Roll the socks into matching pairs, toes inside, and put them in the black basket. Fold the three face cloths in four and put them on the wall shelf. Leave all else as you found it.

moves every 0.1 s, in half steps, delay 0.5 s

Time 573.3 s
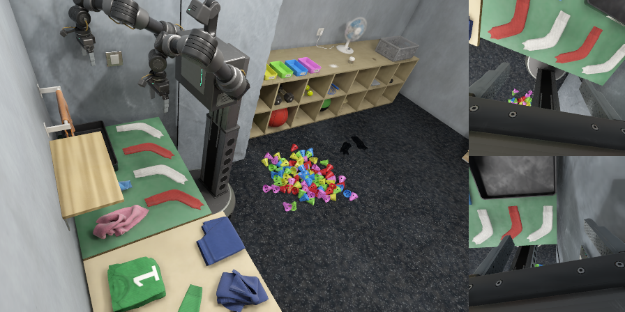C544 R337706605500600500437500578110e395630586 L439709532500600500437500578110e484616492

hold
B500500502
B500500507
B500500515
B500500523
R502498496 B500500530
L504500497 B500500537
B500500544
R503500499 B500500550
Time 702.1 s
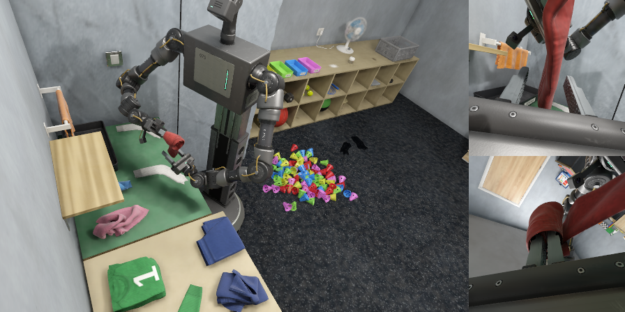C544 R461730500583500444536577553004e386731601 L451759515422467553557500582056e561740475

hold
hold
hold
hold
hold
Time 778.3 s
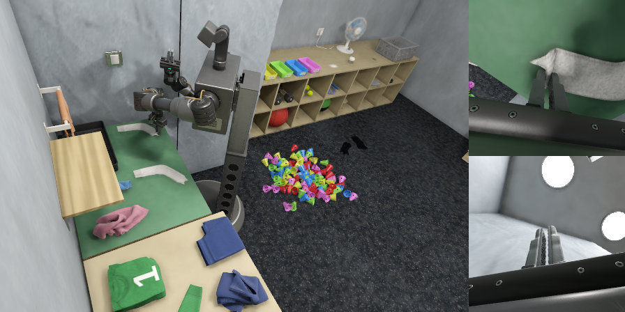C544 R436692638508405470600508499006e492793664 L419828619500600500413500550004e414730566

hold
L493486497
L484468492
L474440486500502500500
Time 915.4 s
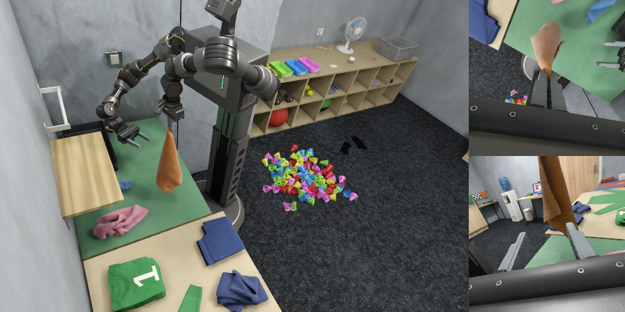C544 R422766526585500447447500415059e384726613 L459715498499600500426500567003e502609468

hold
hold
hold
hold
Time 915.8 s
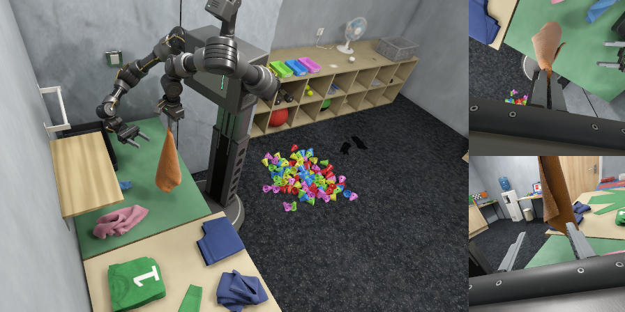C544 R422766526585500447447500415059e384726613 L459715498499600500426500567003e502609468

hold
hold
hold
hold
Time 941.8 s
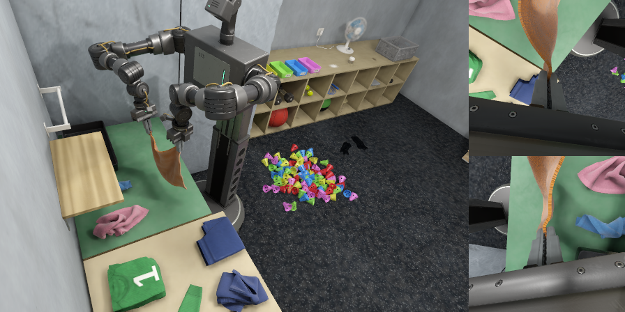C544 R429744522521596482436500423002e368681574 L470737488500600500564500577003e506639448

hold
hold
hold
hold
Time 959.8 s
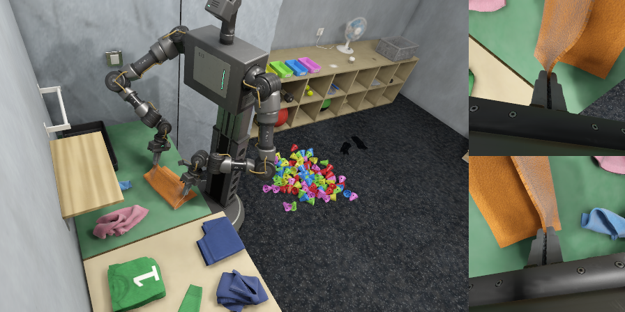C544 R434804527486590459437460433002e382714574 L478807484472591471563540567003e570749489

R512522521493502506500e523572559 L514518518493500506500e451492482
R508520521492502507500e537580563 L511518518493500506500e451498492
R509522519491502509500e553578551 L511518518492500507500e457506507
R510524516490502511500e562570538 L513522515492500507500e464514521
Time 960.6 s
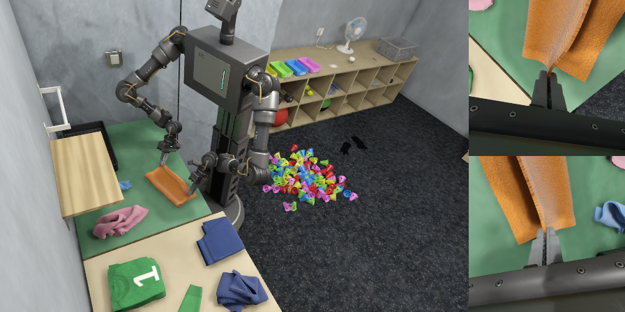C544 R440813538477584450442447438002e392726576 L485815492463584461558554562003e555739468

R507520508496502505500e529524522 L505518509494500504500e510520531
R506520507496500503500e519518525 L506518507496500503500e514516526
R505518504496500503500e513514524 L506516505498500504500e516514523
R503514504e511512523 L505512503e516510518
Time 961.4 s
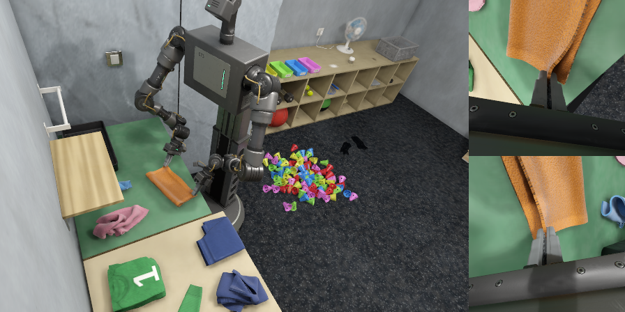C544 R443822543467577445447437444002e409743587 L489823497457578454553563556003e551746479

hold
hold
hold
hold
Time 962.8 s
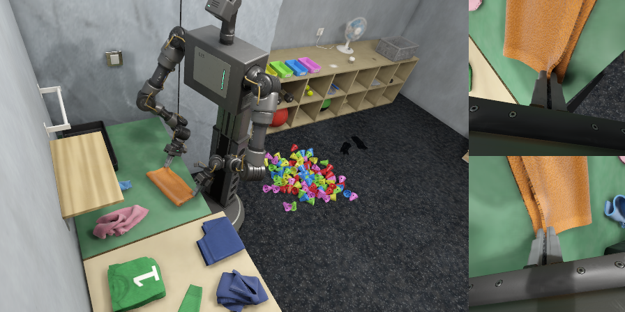C544 R444824543467576444448436444002e411745590 L489825498456577454553564556003e553747481

R507496508e511508518 L507496508e517506517
R511496514500500500505e514510522 L514496513e519508520
R516494518e520514529 L517494517e524510524
R518492522500500500503e523516540 L519492520500500500505e529512529
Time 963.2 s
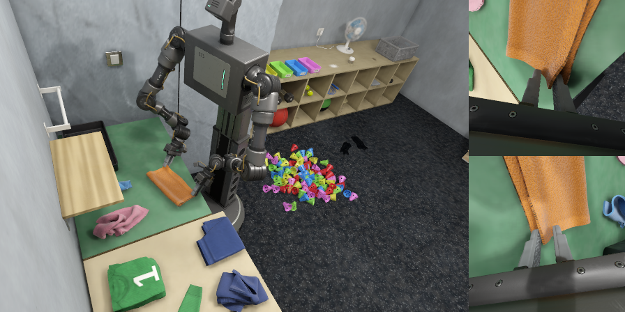C544 R444823543467576444448436444020e410746592 L489824497456577453553564556020e555747482

R516490518e523516546 L517490517e526510525
R509488513500500500505e516512545 L510488511502500501506e521506516
R501480503504502497500e503504537 L503480504505500498500e522500504
R497472496510502493506e494498528 L497472496509502495505e525492489
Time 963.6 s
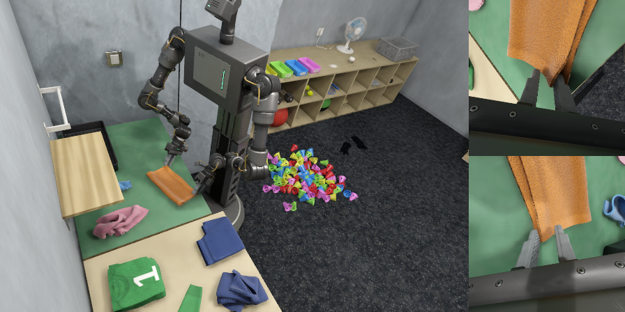C544 R445823545467576444448436444025e412747596 L491823499456577453553564556023e557748484

R494464493515502492500e485492522 L492464494517504492500e521482470
R493458492517502488506e485492517 L490458493520504490506
R493456492518502489500e490494513 L490456493522504490500
R493458490517502488505e499500511 L489458495520504490506
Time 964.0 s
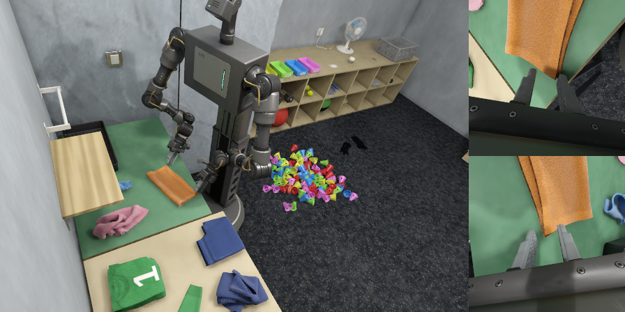C544 R448820548467576445447436444033e416750605 L494821502456577454553564556034e562750489

R500466491514502489500e529512529 L494466495517504492500
R497476496510502493500e549520547 L495474496511502494500
R496488503505502498500e543516540
R496496503e520506518 L502494501
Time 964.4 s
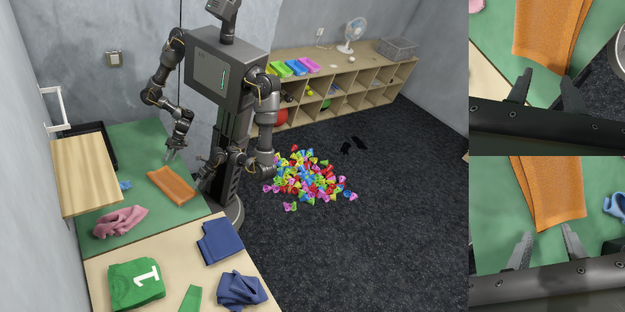C544 R447813547472584453442446439045e414749609 L492814501460584464558554562045e566747484

R496500498500500500500e505502504
Re500502500 L498500499
hold
R502500501
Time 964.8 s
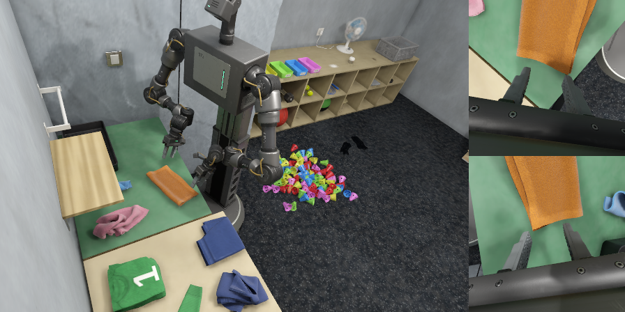C544 R446807546477589461439456435050e418750615 L491808500464589473561545565051e572742477

hold
hold
R494500495499498502500 L496500498504500500500
R487502490501494503503e489494515 L492500494507498499503
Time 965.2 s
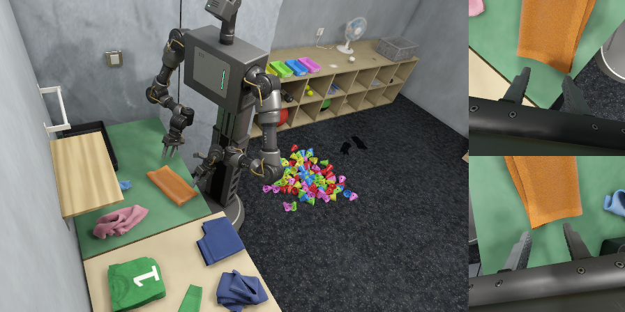C544 R445807546477590462438456434050e420751617 L491807500464589474561544566051e573742477

R478500485500488504500e475486519 L491500487510496498500
R476500485499484506500e466482522 L490500484512496499500e539522567
R472500480499482506500 L489500482514494498500e526530581
R468502479499482506500 L489500477517494497500e502538596
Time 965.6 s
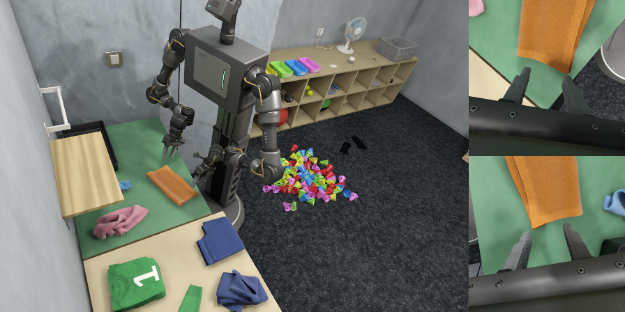C544 R446807546477590462438456434050e420751617 L491807500464589474561544566051e573742477

R466500478499480506500 L489502473518492495500
R465500475498478508503 L490502469519492493500
R464500472499474511500 L491502472520492494503
R463502472499472511504 L490504473523490493504e393528554
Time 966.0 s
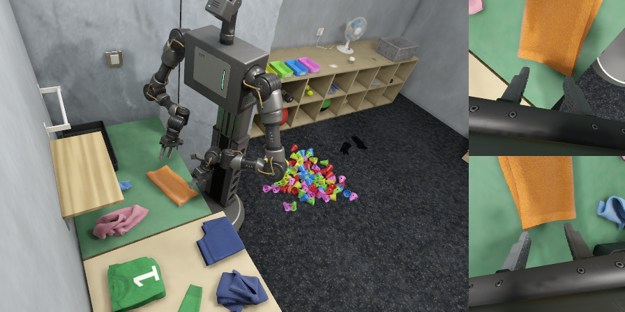C544 R442807543476589460445454430053e416749620 L489807498465591479560539570054e581745486

R466502473500474509500 L473496478521492499500e423500451
R473502478501478507500 L474494479519494498500e474464342
R478502481501480507500 L499504479519494493500e503446323
R481500480499482506500 L513510477518492491500e498456380
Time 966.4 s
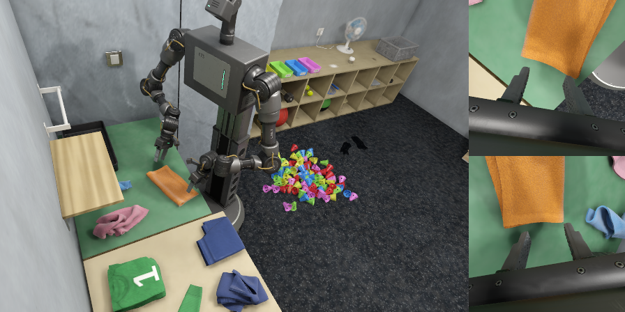C544 R435807538477587457459451423056e410746625 L486807493469594490556527578054e577753506

R476500480498480508500 L502504481520492494500e482472430
R473502477499472511503 L490498484527490495500e472474443
R472504476500466513500 L488498483530488492503e470470442
R481504475501468512500 L491500487530486492500e473472450
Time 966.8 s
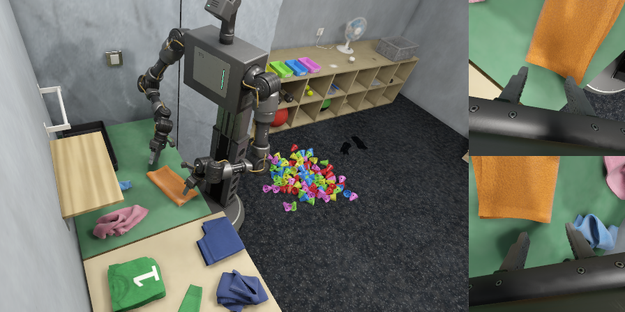C544 R428808533479586453476449417057e406743626 L482807489471596501552515584058e563754500

R494504480505470509500 L495500491525482494500e485478460
R508504484510474502500 L498500499511476494500e500486476
R515504487516476499500 L498500510501470494500e506492487
R519506487519476498500 L492502518496466494500e504496495
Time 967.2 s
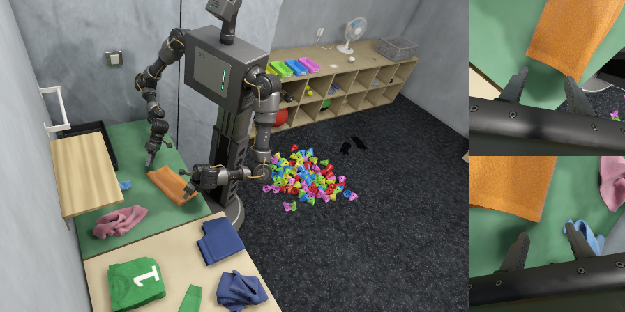C544 R423808529482585450493448415057e402741624 L483808486475596515546499589058e561747482

R521506483521474499500 L489504524496464494500e501498498
R526506481521474497500 L487504527496462494500e494496495
R528506478523474498500 L487504533496460494500e487500500
R532506478523474498500 L487504538496460494500e479508512
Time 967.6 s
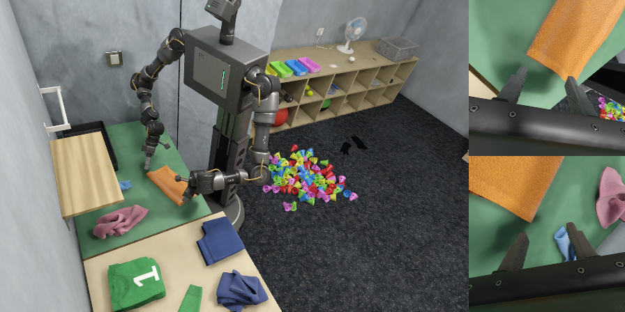C544 R422809524488586451513452413060e398739620 L482808484476594524533485593061e558743474

R533504476523472498500 L484504543497460492500e471510515
R535506477523472498500 L483504547495460491500e461514522
R534504474523474498503 L480504548495460491500e457516526
R534506474523476498500 L481506551497460492500e453516529
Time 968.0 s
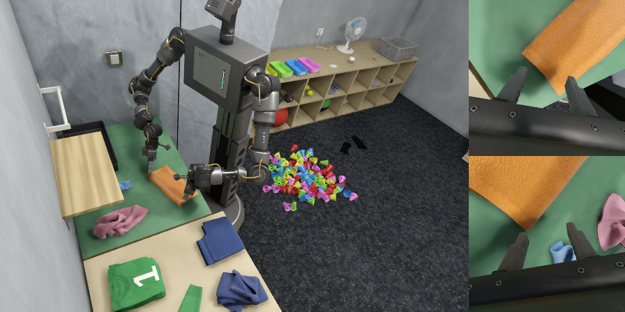C544 R426810522496591460526462411060e399740609 L480809489476596516511486598061e558742473

R535504472521476499500 L483506551496462494500e448510526
R537506473521476499500e521472408 L483508551496462494500e442508526
R536504475519476498500e516464408 L483508551496464494503e438506529
R529504476519480498500e516460413 L482508549497466492500e437504530
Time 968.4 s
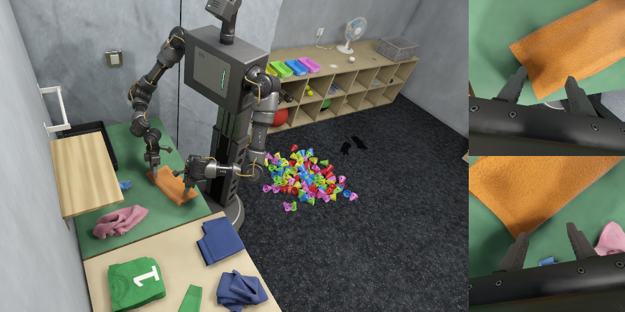C544 R434811516504597476544477413060e402740592 L476810498478597506479490597061e552743475

R528506478516482499500e522462420 L483510545496470494500e440504534
R527506480514482498500e525464428 L484510543498472495500e444500529
R524508482512484499500e529470438 L489510539498476495500e445492519
R521508483512488499500 L489510533498478495500e451490515
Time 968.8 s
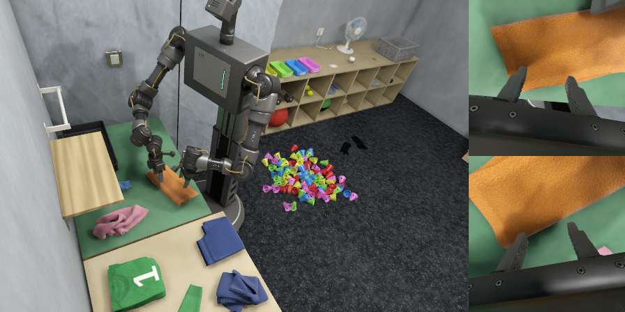C544 R441813511508599491558488419063e407738574 L472811508482598498454493588061e542746481

R518510486509490500500 L492514527497482496500e466496517
R513510491506492501500 L493514521499486497500
R510516493503494499500 L495518515
R504528495 L498530510500496500500
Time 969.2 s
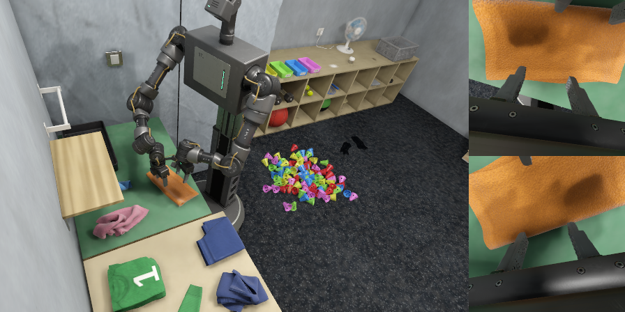C544 R446814507510599503568496427063e411730557 L469813517487599493436497577064e531747487

R500530500 L501532503
R500520500 L500520500
hold
hold
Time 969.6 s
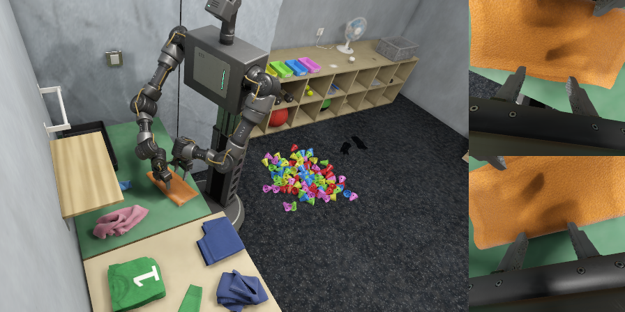C544 R449816504509599510572500431063e418727549 L467816522490599490428500569064e523746491

hold
R498508499 L497508496
R496518498 L494518493
R498524499502500501500 L494522493
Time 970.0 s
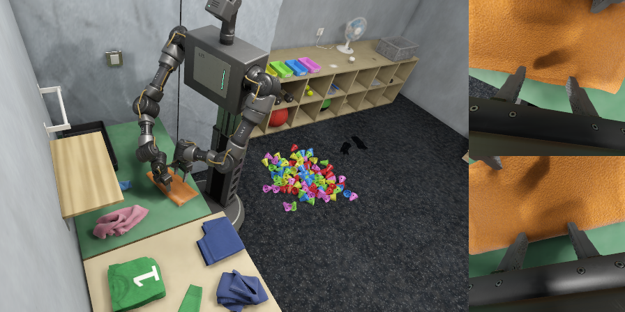C544 R450821504510599510573500432063e421727548 L467821523490599490427500569064e524746491

R498520499 L497520496
R500516500 L500516500
R502512501 L502512501
R502512501 L501510503
R499512502
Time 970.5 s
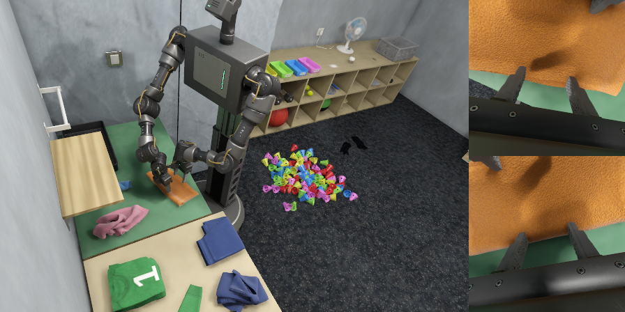C544 R449822504510599510573499432063e422727548 L467823522490599490427500569064e524746490

L500506500
hold
hold
R497504501500500500493 L500504500501500498492
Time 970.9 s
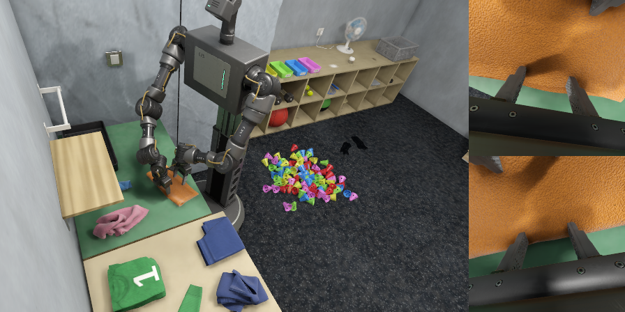C544 R449825503509599510573500432062e425728546 L466826522490599490427500569064e524745489

hold
hold
hold
R499502502498500499493 L500504500500500500493
hold
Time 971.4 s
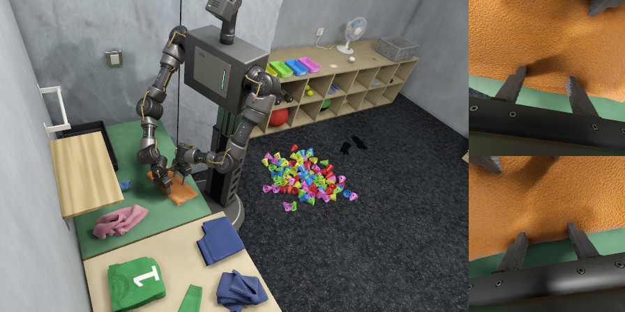C544 R450826503509599510573500432062e425728546 L466826522490599490427500569064e524745489

hold
R500504500
R500504500500500500493 L502504501500500500493
hold
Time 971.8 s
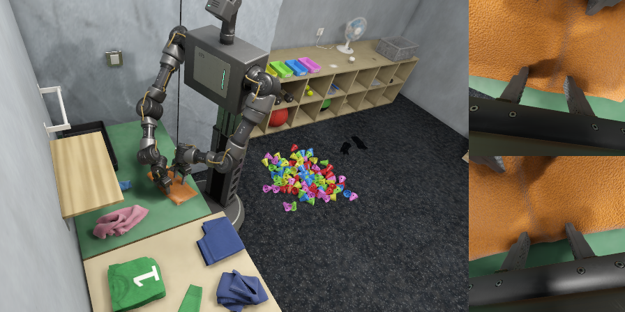C544 R450826503509599510573500432056e425728546 L466826522491599490427500569056e523745489

hold
hold
R500502500501500498492 L500504500500500500492
hold
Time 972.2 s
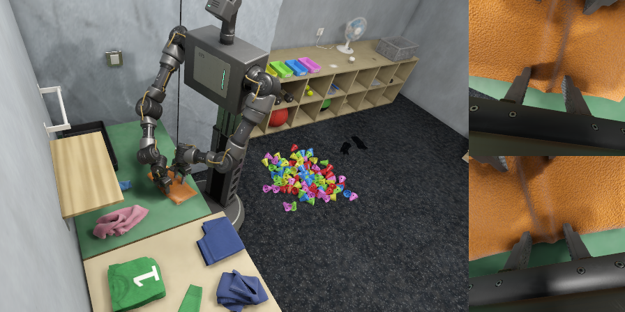C544 R449826503509599510573500432049e425728547 L466826522491599490427500569049e523745489

hold
hold
R500504500500500500494 L503504499500500500494
hold
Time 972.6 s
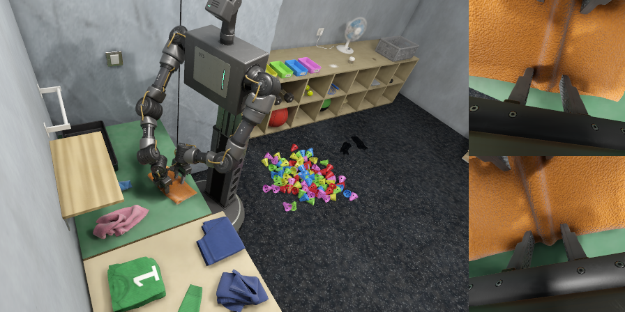C544 R449826504509599510573500432035e425728547 L466826522490599490427500569036e524745489

hold
hold
R500502500500500500492 L502504501501500498492
hold
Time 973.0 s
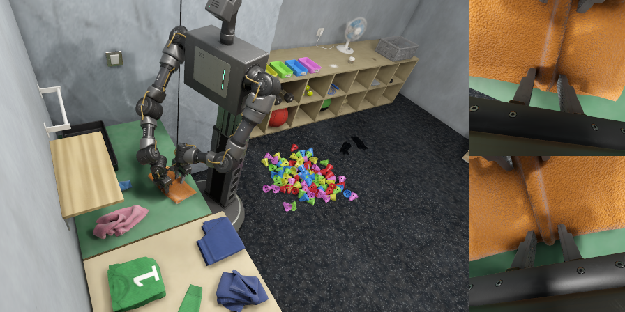C544 R449826504510599510573500432029e425728547 L466826522490599490427500569029e524745489

L500504500
hold
R498502499500500500492 L502504501500500500492
hold
hold
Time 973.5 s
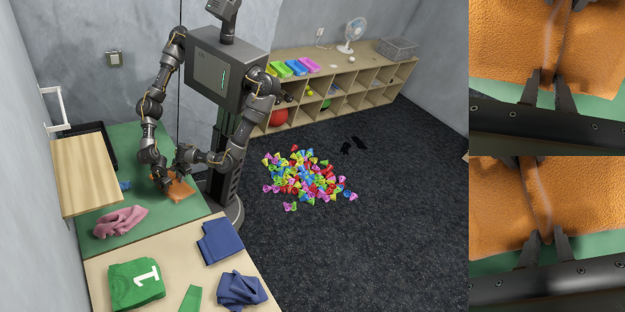C544 R450826504509599510573500432021e425728547 L466826522490599489427500569022e524745489

hold
R497502501500500500494 L502504501501500498494
L502502501
hold
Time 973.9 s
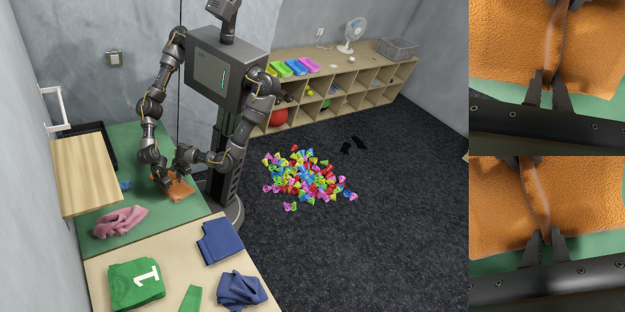C544 R450826503509599510573500432014e425728546 L466826522490599490427500569015e524745489

hold
R498500499500500500495 L502502501500500500494
R497500501500500500495 L502502501500500500494
R498500499 L502502501500500500495
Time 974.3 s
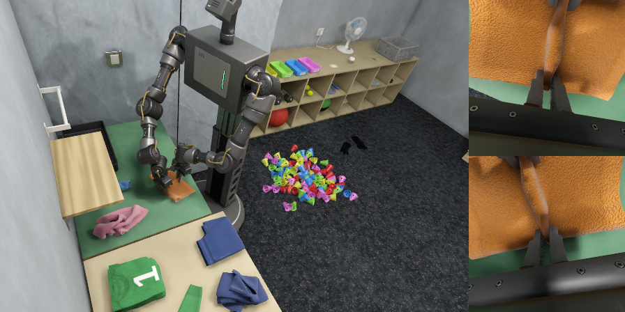C544 R450826503510599510573500432010e425728546 L466826522490599490427500569011e524745489

L502502501500500500495
L502502501500500500495
hold
hold
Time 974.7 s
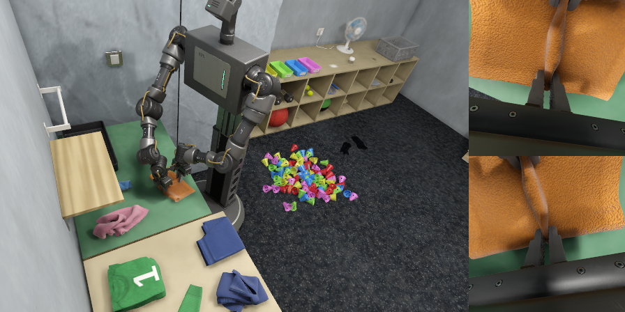C544 R450826503510599511573500432008e425728546 L466826522490599490427500569010e523745489

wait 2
R497492501497502501500 L502492501
R496482500497504501500 L503482499503502499500
R496466500500506500500 L503468499503504499500e498500499
R496456500500506500500 L503456499501506498500e494500504
R496448500500508500500 L500448500500508500500e484494501
R497448501500510500500 L499446502500510500500e446458464
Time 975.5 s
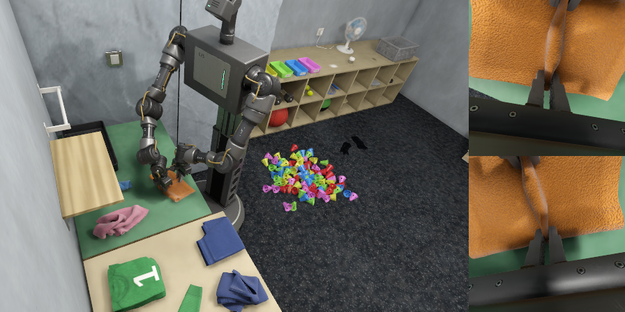C544 R450826503510599511573500432008e425728546 L466826522490599489428500569010e524745489

R495448502500514500500e467480500 L502448496500514500500e426432437
R493450506500518500500e463474498 L505452489499518497500e427426433
R490450507502524501500e461472499 L508452488501524498500e450434441
R493450510502528501500e464474501 L508450488503528499500e463438447
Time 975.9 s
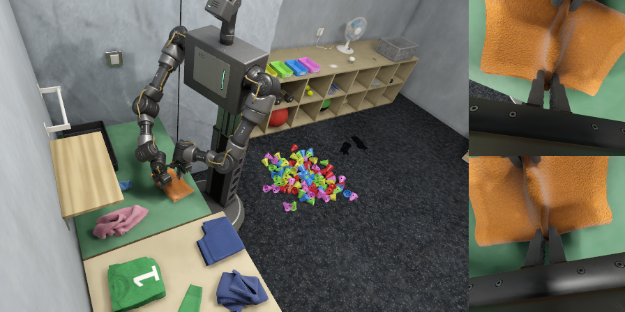C544 R449819504510599510571500429008e420727548 L466819521490599491430499571010e524745489

R492446512502534501500e462472502 L509448485503534499500e474440448
R492448512504536502500e462470502 L509450485503536499500e476440451
R490450511502536501500e462466500 L505450485502536501500e477438454
R490452507500534500500e462464500 L503450484500536500500e476436458
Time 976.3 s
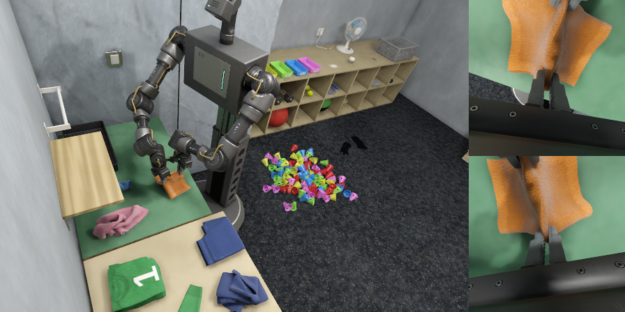C544 R448809505511599509563500422008e414724549 L467809520488599491437499578010e513735480

R486452502496532500500e458462505 L500452480496534500500e469432468
R484454497494530499500e456462508 L496454476491530500500e460426477
R476454491489528499500e455460512 L486456469487528499500e451416482
R467456487489528499500e454456514 L478456463487530499500e452408484
